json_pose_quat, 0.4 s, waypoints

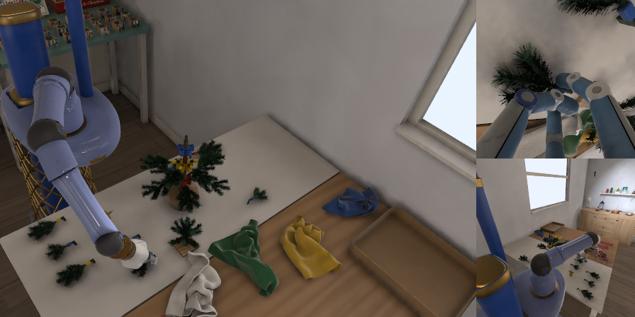R 605 -4 21, -5 49 -87, -9 87 49, 10, tips 0 20 121, 10 3 147, -9 3 148. Base. Camera 1255 -392 1211, -48 55 -68, 66 74 13
{"arm": {"position": [0.605, -0.004, 0.021], "rotation": [0.013, 0.048, -0.966, -0.255], "gripper": 0.010, "thumb": [0.000, 0.020, 0.121], "index": [0.010, 0.003, 0.147], "middle": [-0.009, 0.003, 0.148]}, "base": [0.000, 0.000, 0.000]}

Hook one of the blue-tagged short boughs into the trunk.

{"arm": {"position": [0.603, -0.003, 0.043], "rotation": [0.016, 0.056, -0.966, -0.251], "gripper": 0.009, "index": [-0.011, -0.001, 0.136], "middle": [0.007, 0.001, 0.140]}}
